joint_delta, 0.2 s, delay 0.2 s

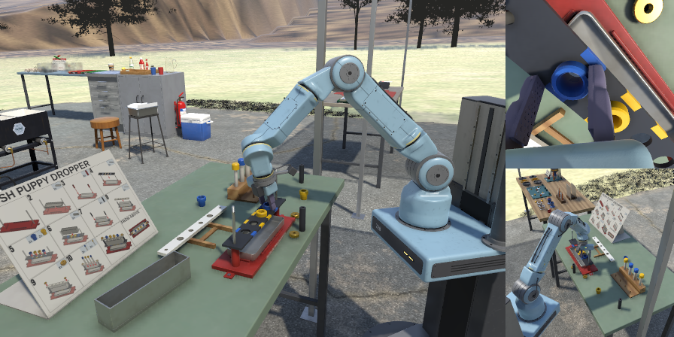R joints 12 39 13 97 -37 71 -34, 549 -49 92, -24 -12 -96, -42 91 -1, 44. Torso joints 515. Camera 799 1012 596, -17 -93 -33, -98 19 -2

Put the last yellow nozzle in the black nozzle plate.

R500477502495498533481505
